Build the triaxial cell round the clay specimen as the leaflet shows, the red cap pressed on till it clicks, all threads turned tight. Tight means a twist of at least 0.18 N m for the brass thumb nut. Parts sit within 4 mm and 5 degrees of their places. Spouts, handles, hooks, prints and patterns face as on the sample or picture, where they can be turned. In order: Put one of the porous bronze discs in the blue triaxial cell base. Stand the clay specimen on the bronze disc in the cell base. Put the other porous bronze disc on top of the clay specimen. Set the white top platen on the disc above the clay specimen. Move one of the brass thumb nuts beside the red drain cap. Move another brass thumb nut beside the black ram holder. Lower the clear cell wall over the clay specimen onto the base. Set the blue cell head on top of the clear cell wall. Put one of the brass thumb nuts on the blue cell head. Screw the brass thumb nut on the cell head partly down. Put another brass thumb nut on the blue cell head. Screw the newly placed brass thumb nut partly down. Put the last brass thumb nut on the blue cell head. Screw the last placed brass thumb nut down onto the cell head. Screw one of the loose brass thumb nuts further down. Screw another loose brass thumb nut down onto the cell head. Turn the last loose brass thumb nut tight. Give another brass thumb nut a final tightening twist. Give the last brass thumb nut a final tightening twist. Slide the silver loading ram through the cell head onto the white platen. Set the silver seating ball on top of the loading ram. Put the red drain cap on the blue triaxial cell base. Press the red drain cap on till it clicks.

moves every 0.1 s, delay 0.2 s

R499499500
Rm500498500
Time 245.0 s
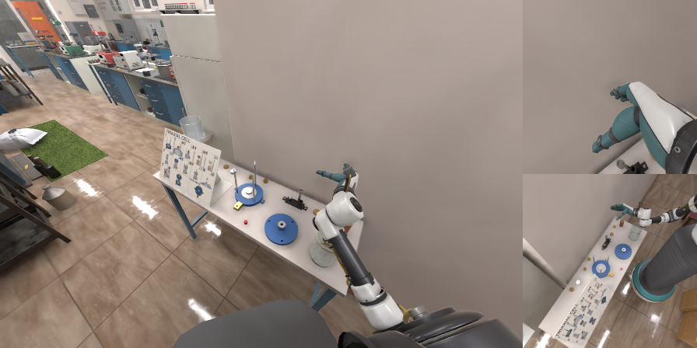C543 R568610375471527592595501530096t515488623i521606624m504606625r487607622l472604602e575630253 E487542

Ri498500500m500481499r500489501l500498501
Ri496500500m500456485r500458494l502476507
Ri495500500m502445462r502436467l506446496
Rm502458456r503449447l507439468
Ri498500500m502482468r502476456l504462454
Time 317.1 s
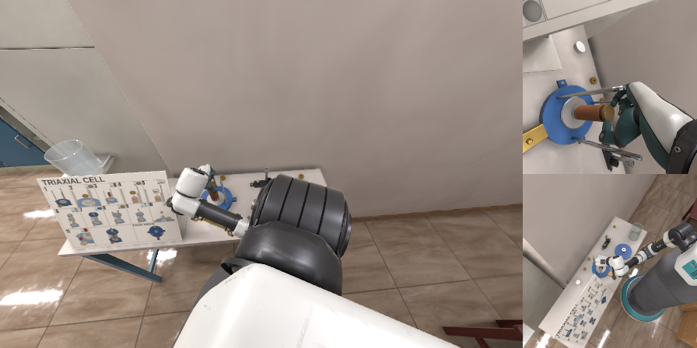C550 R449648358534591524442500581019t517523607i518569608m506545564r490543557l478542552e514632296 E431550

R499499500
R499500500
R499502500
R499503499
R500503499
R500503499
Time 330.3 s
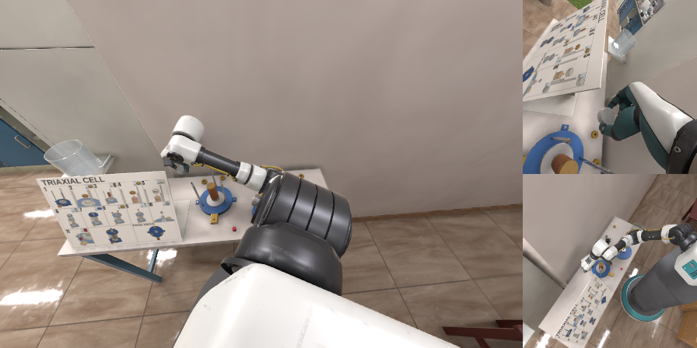C550 R423628363502600507404500529020t515522625i515569625m507545564r490543557l478541552e513613330 E431550

R523500494500521499500
R523500494500521500500
R523500494500522500500
R523500494500521500500
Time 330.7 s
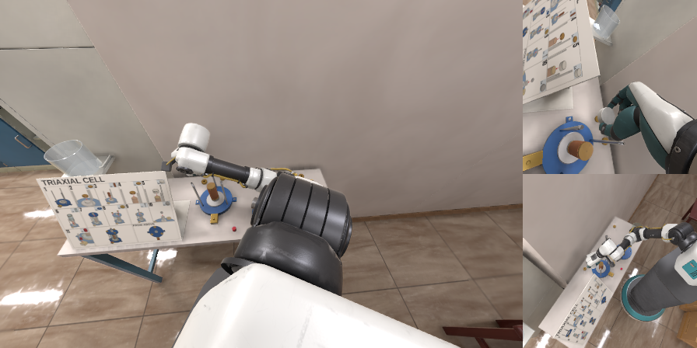C550 R432628361504600506416500555020t515522625i515569625m507545564r490543557l478541552e521613329 E431550

R523503494500521499500
R523507494500520499500
R521513494500519499500
R518520495500516499500
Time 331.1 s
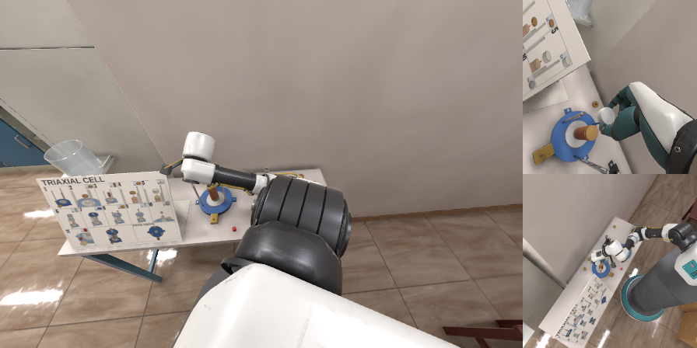C550 R441629359505600505435500576020t515522625i515569625m507545564r490543557l478541552e526615327 E431550

R513525496500511499500
R507526498500506500500
R502520499500502500500
hold
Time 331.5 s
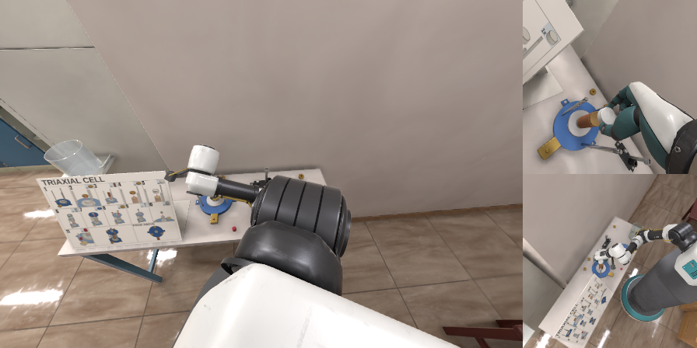C550 R448637358507600504450500587020t515522625i515569625m507545564r490543557l478541552e529620319 E431550

Rt500508498
hold
hold
hold
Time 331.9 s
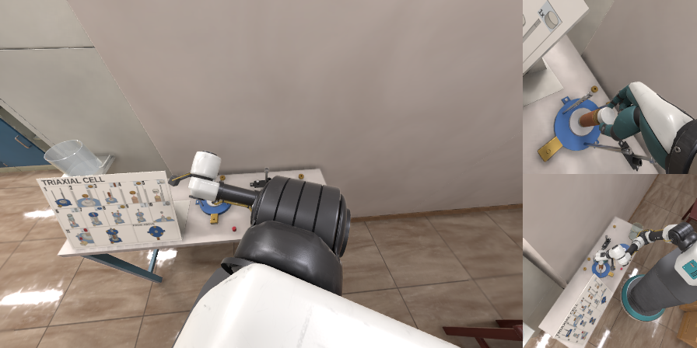C550 R448641358507600503451500587019t515522625i515569625m507545564r490543557l478541552e530622315 E431550

hold
R498499499
R497499499
hold
hold
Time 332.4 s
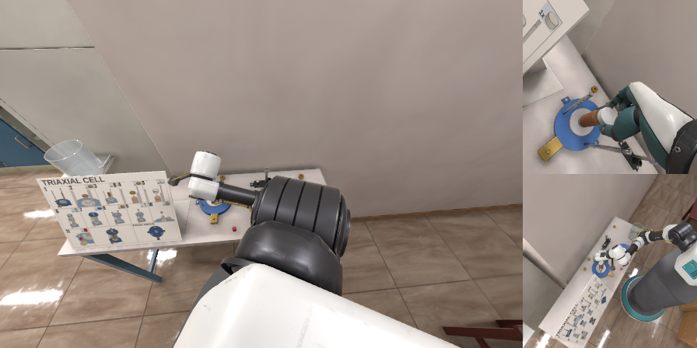C550 R448641358507600503451500587019t515522624i515569625m507545564r490543557l478541552e530622315 E431550

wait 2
R499500498
R499501498
R499503498
R499504498
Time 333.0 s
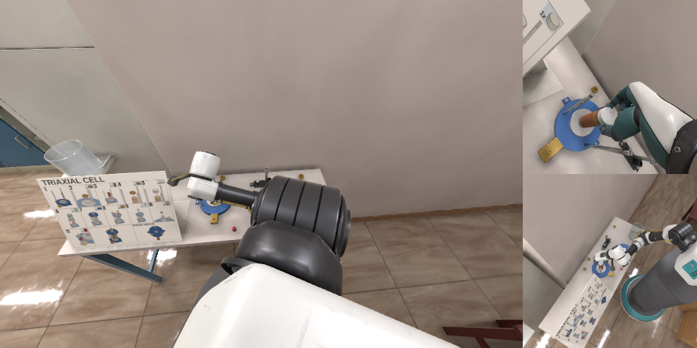C550 R448641358507600503451500587019t515522624i515569625m507545564r490543557l478541552e529622315 E431550

R499504499
R499504499
hold
hold
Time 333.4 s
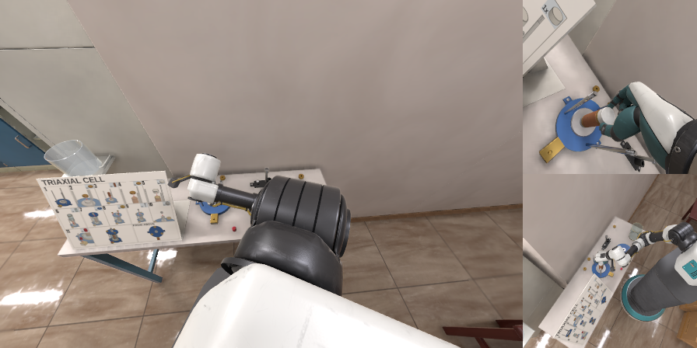C550 R447643358507600503451500587019t515522624i515569625m507545564r490543557l478541552e529623313 E431550

hold
Rt500504499i501496499
Rt500499500i500499500
Rt500498500i500502500
Rt500496500i500504500
Rt500495500i500505500
Rt500497500i500505500m500500501
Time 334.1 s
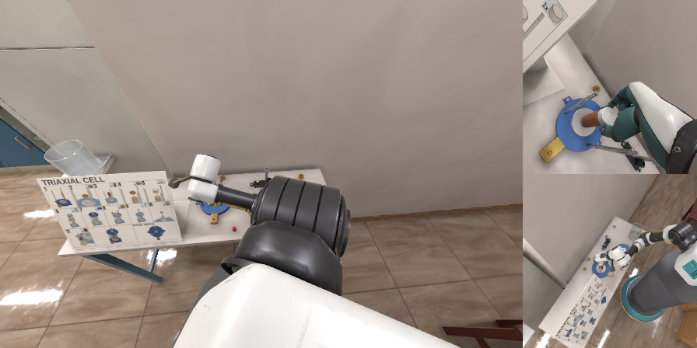C550 R447644358507600503451500587022t515521624i514571625m507545564r490543557l478541552e529624313 E431550

Ri500503500m500499505r500499504l500500502
Rm500499507l500500503
Rm500499507l500500504
Rm500500505r500500502l501498505
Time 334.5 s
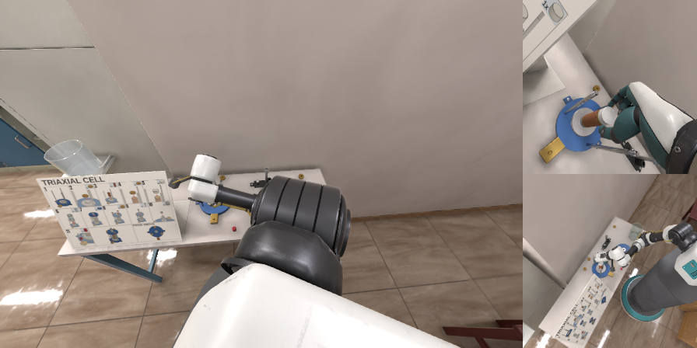C550 R447644358507600503451500587028t515517624i514576625m507544567r490542559l478541553e529624312 E431550

Rr500500502l501498503
Rr500500502l501499503
Rm500500501r500500502
R499496499r500500502l500500501
R498483499500499500500
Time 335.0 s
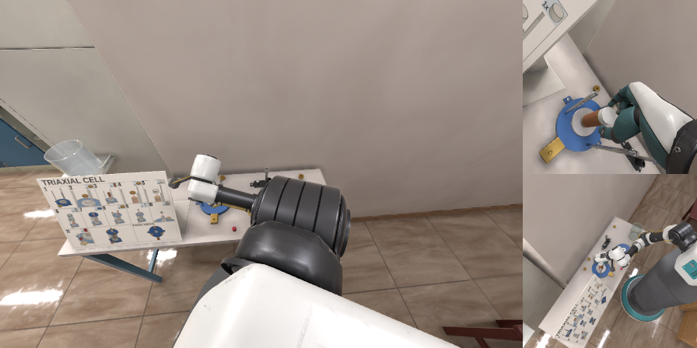C550 R447644358507600503451500587028t515517624i515576625m507544573r490541563l479539559e529624312 E431550

R496469499500497500500r500499502
R490459500501490500500t501505500i501495500r500499501
R483459500502484500500t500504500i500497500r500499501
R479466500502480500500t501505500i501495500
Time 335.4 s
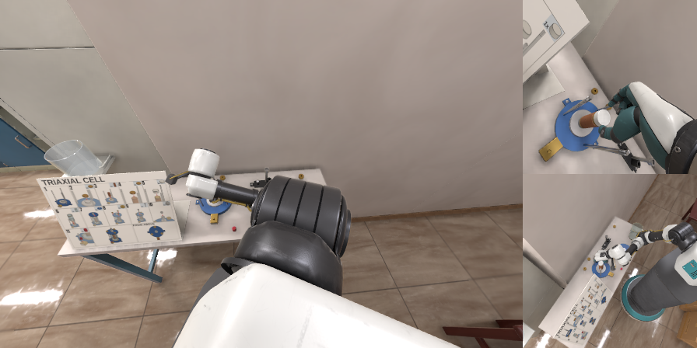C550 R447637358506600504449500586027t515517624i515576625m507543574r490541565l478539559e528622316 E431550

R478473500502479500500t500499500i500499500
R479479500502479500500t500499500i500501500
R480481500502479500500t500499500i500501500
R480482500502479500500
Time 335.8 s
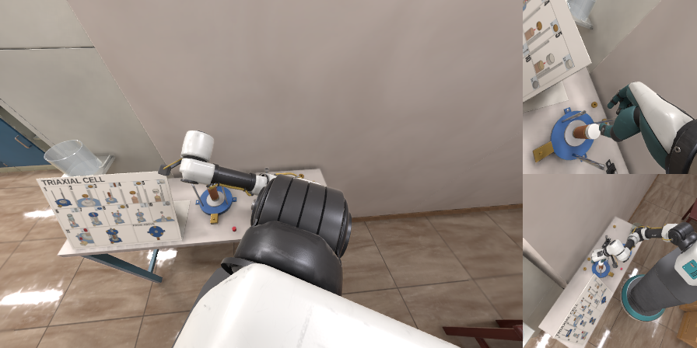C550 R440625358505600508429498570022t515521624i515572625m507543574r490540566l478539559e526615326 E431550

R480483500502480500500
R480483500502480500500
R479482500503479500500
R480482500503479500500
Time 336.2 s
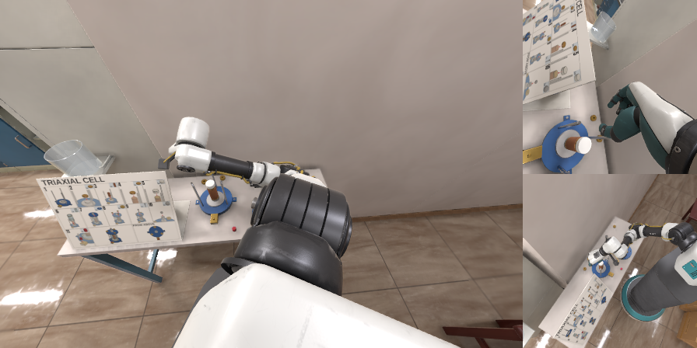C550 R432619359503599512412497548023t515520624i515573625m507543574r490540566l478539559e523609333 E431550

R480483500502479501500
R480483500502479500500
R480483500502479500500
R480483500502480500500
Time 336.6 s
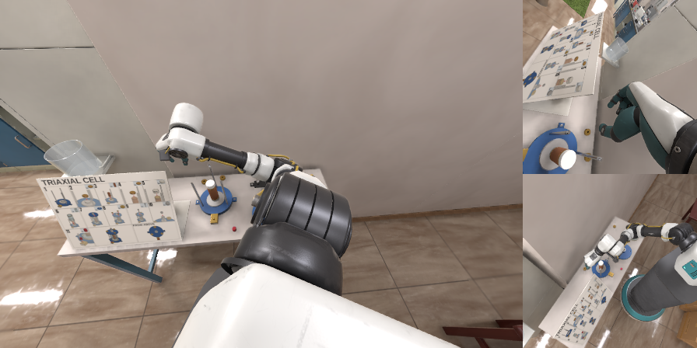C550 R425613359499599515402496522023t515520624i515573625m507543574r490540566l478539559e518606337 E431550

R480482500502480500500
R481482500502480500500
R482483500502481500500
R484485500502483500500
